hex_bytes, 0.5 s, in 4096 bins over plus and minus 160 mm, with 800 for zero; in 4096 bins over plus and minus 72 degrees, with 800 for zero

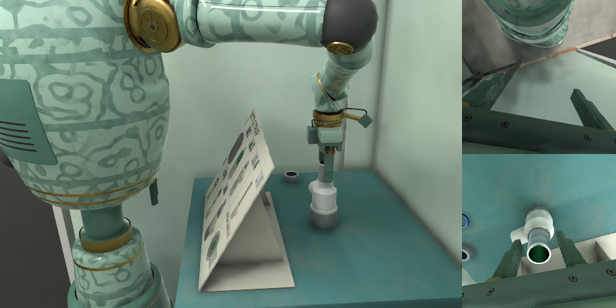R 211 393 865, 0 100 0, -5 0 -100, 55. L -303 541 1060, 0 100 0, -86 1 50, 110. Base. Camera 537, -2 36 93, 100 4 0

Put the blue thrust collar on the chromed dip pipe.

81479261C8008017C75E4800800800800800800000800800800
